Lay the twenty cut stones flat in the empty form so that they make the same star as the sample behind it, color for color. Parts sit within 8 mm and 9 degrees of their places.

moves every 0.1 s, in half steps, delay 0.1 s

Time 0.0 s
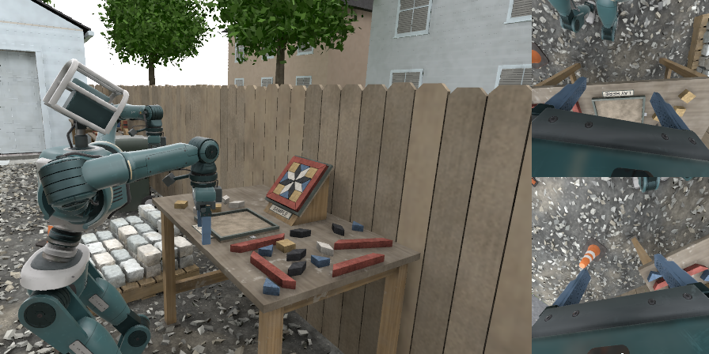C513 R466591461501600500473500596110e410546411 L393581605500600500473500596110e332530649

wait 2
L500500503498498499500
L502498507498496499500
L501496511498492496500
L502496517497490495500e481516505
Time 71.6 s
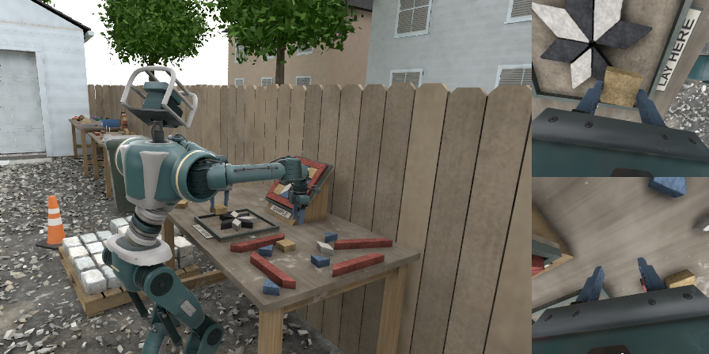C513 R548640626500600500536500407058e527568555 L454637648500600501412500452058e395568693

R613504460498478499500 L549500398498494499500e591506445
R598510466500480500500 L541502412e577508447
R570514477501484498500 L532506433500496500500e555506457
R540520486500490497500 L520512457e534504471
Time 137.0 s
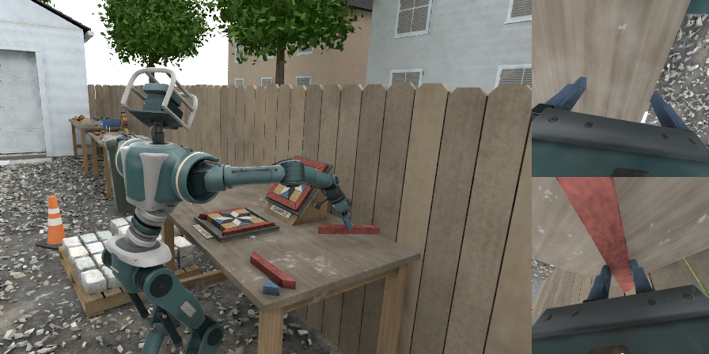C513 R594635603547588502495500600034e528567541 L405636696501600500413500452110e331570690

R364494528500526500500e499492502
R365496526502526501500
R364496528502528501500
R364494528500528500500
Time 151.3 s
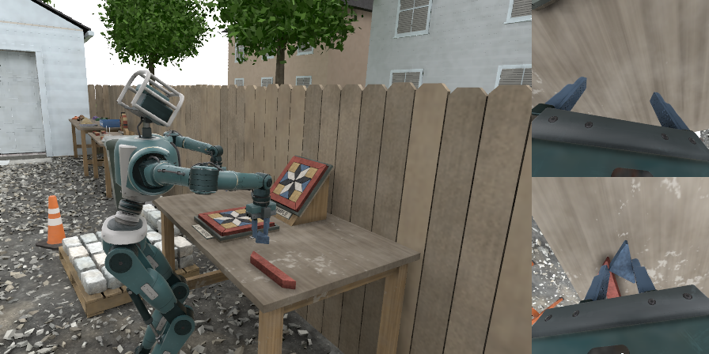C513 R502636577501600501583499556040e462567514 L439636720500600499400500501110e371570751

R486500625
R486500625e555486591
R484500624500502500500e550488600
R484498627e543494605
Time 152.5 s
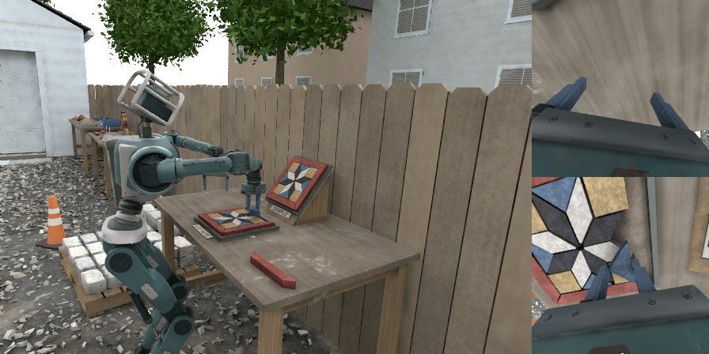C513 R492637654500600501584500554040e479568581 L439636720500600499400500501110e371570751

R496512536
R500508516
hold
hold
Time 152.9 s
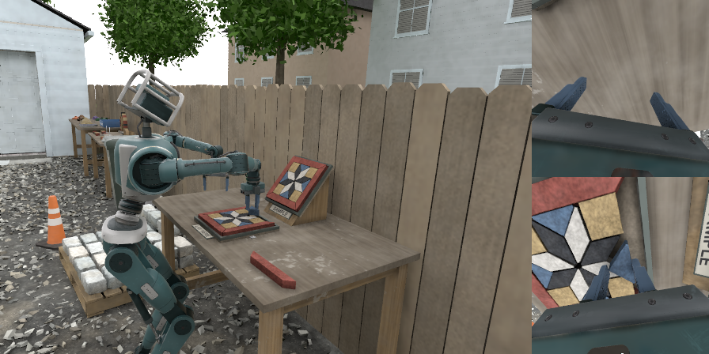C513 R492638659500600501584499554040e478570586 L439636720500600499400500501110e371570751

hold
R499504502497500500490
R497508503496502502500
R497518503492502509500
R502526501491500514500
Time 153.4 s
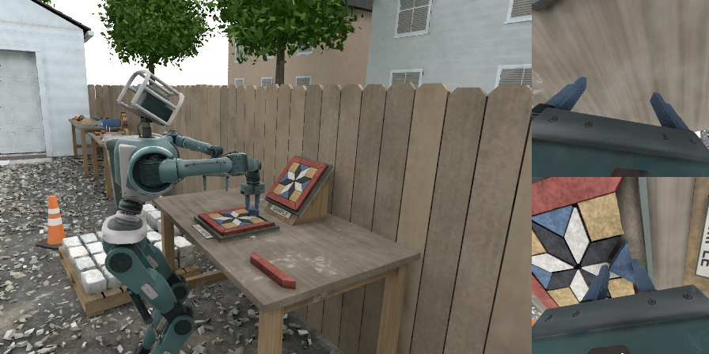C513 R492640660499600499584501553040e477571588 L439636720500600499400500501110e371570751

R500528500490500515500
R500524500491500514500
R497518500494500511500
R498512499496500505500
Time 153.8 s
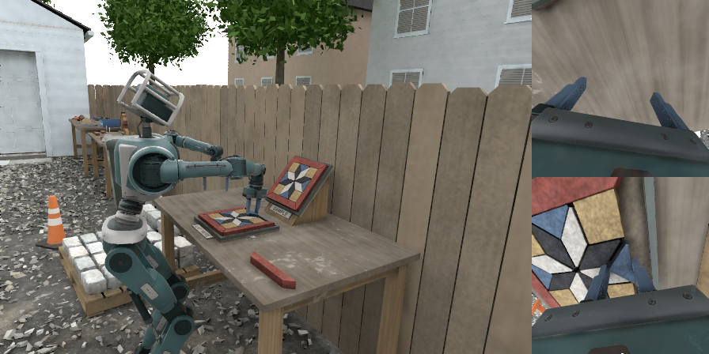C513 R492645660489599493584513553040e476576593 L439636720500600499400500501110e371570751

R498508499499500502500
hold
R500502500
hold
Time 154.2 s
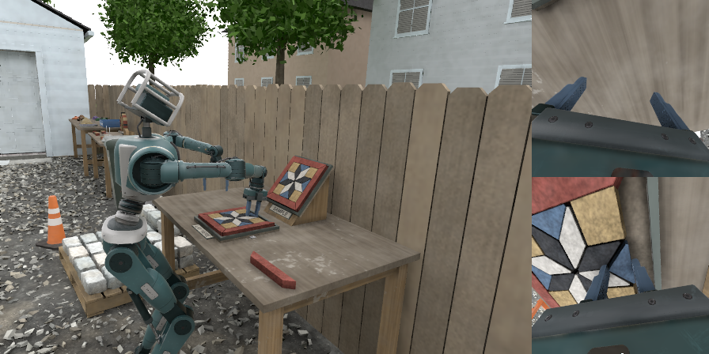C513 R491647660487599492583516553040e475578594 L439636720500600499400500501110e371570751

hold
R500502500500500500510
hold
hold
hold
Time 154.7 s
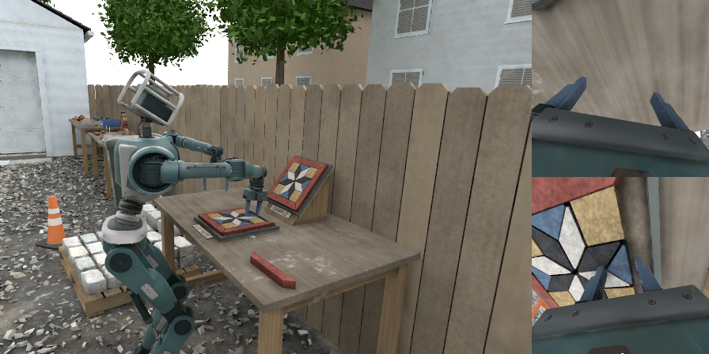C513 R491647660486599492583516553050e475578594 L439636720500600499400500501110e371570751

R501488493
R504466483
R508458452501500498503
R512470409503500497500
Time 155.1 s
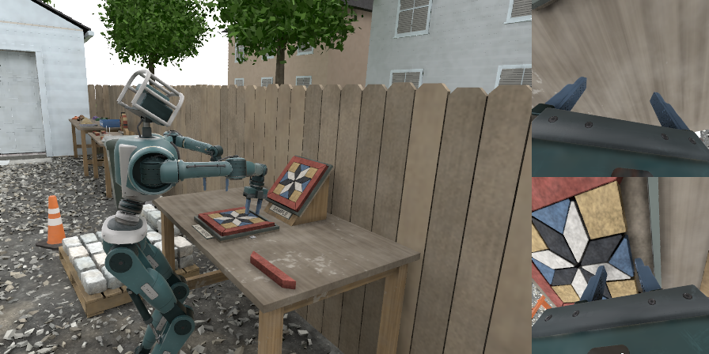C513 R492641655487599492583515553050e478574588 L439636720500600499400500501110e371570751

R516486379503500497500e524466372
R517496369503500497500
R515500368503500497500
R515500368501500496500
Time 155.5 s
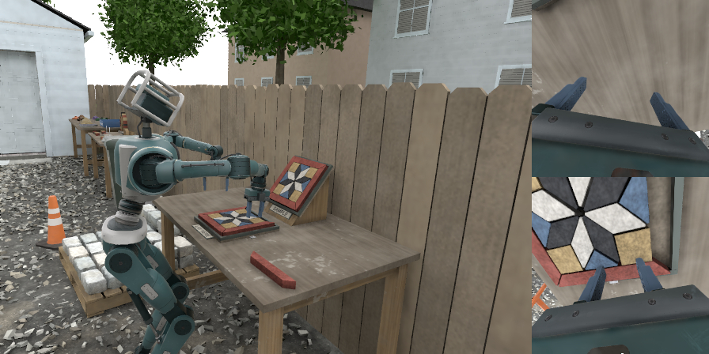C513 R495640632490599494584512553053e481569568 L439636720500600499400500501110e371570751

R517500369501500496500
R517500369503498497500
R517500369503498497500
R517500369501500496500e452496391
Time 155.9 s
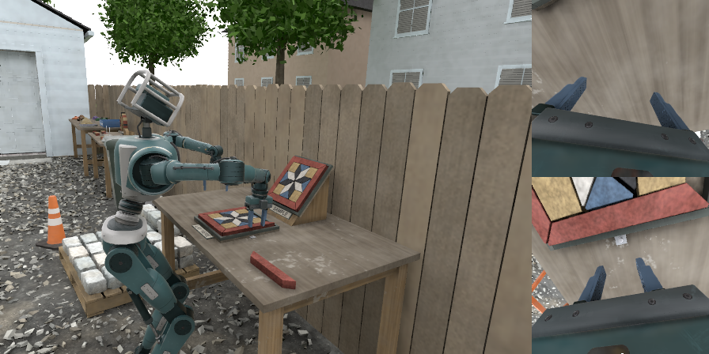C513 R499640600494600497584507554053e475568534 L439636720500600499400500501110e371570751

R517500369501500496500
R517500369501500496500
R517500369503500497500
R517500369503500497500
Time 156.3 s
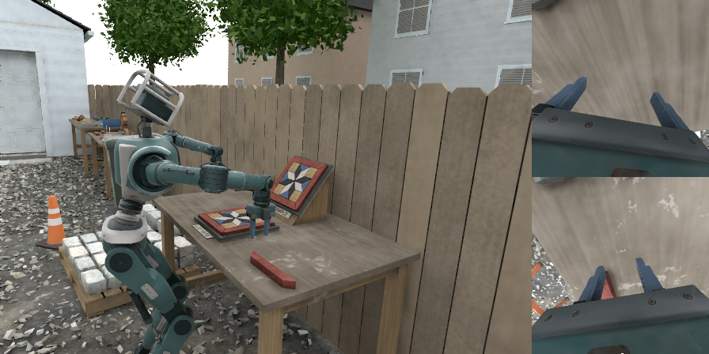C513 R503640572497600499584503554053e461569513 L439636720500600499400500501110e371570751

R516500379501500496500
R514502395501498496500
R509504420
R507506444500500497500
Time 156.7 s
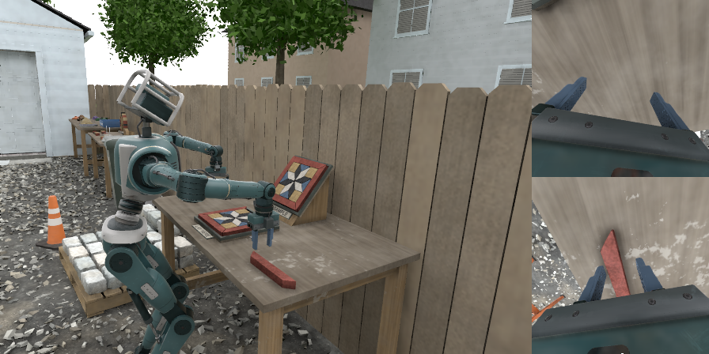C513 R506640550500600501583500555053e449572502 L439636720500600499400500501110e371570751

R505506468
hold
hold
hold
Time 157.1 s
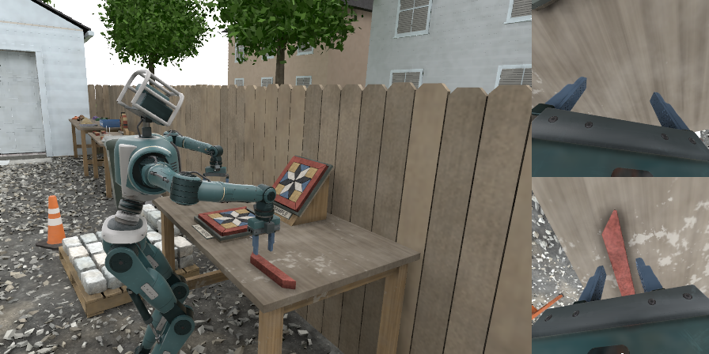C513 R506641546501600500584499555053e447573500 L439636720500600499400500501110e371570751

R500500500
R502502494
R518514468
R530528444
R529534446502498501500
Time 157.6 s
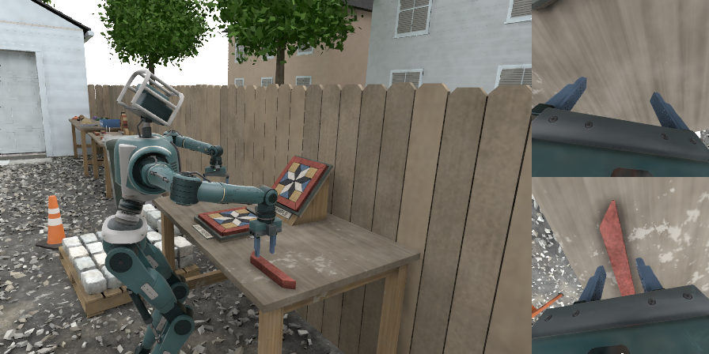C513 R510644540501600500584499555053e447574500 L439636720500600499400500501110e371570751

R518532466e508500506
R510526485
R504518495
R498510499
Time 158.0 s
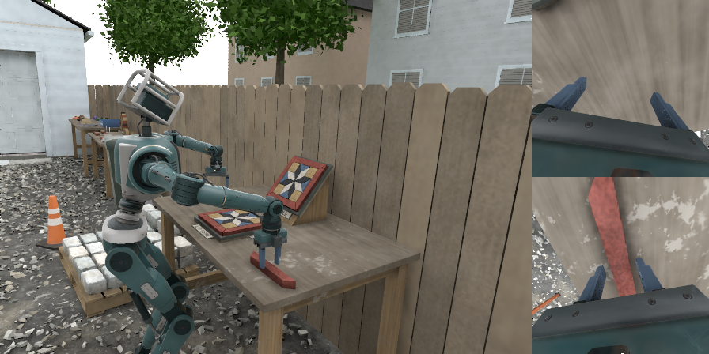C513 R513649535500600501583499556053e448574501 L439636720501600499400501501110e371569751

hold
R500500500
R500500500500500500460
R500500500500500500460
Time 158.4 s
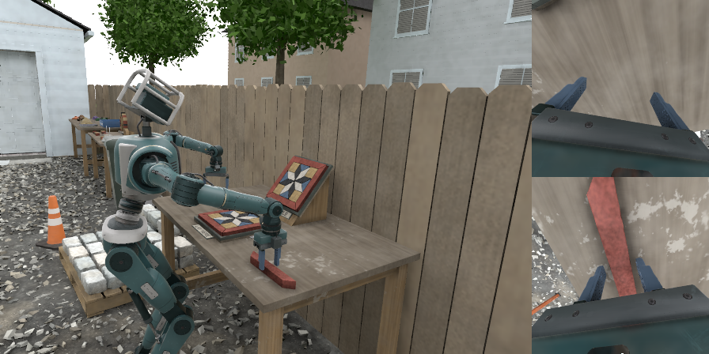C513 R512650535500600501583499556053e448574501 L439636720500600499400500501110e371569751

R500500500500500500460
R500500500500500500460
R500500500500500500466
hold
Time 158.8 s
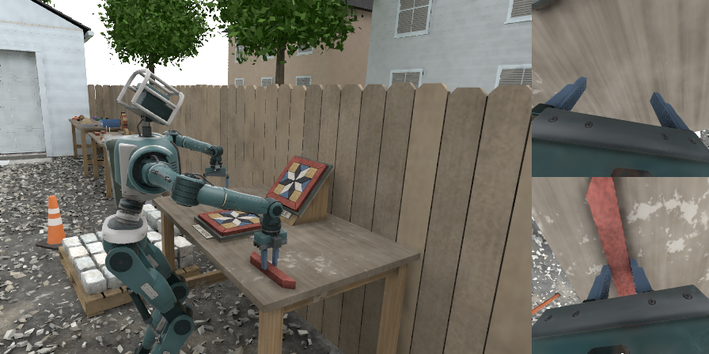C513 R513650535500600501583499556034e448574501 L439636720500600499400500501110e371569751

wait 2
R500474500
R501448506
R500426531
R495422563
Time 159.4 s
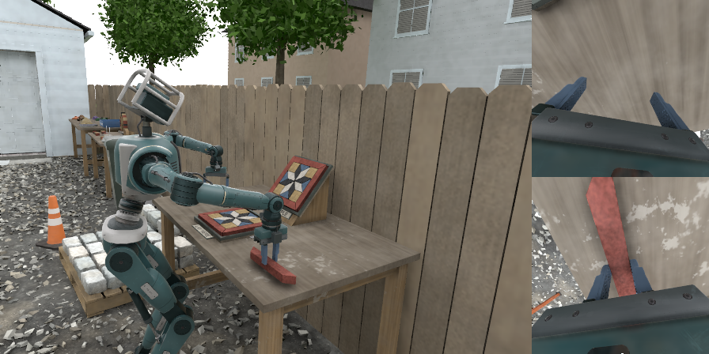C513 R512641537500600501583499555034e447573501 L439636720500600499400500501110e371569751

R493444597
R491474619e546482538
R487494629500500500500e558476552
R487496629
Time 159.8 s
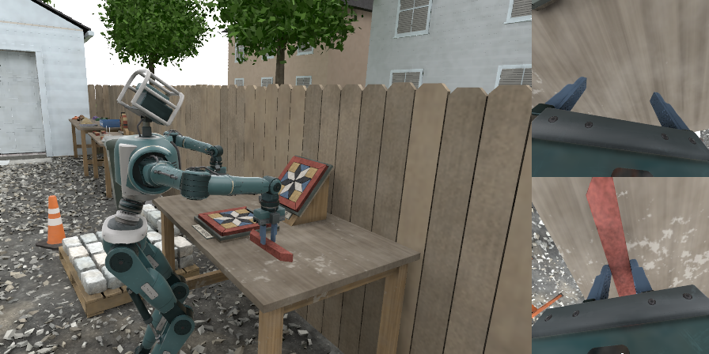C513 R510635560500600500583499555034e456569508 L439636720500600499400500501110e371570751

R487496629
R487496629
R487496629500502500500
R486496628e553492590
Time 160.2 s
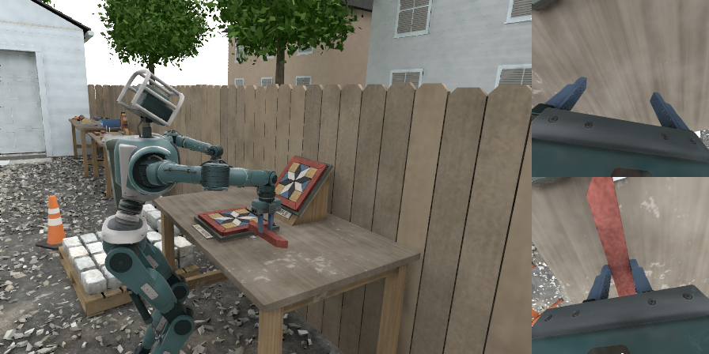C513 R507635588500600500584500555034e469567524 L439636720500600499400500501110e371570751

R487496629e546490595
R489496628e540492600
R487496629e534496607
R487496629e525498611
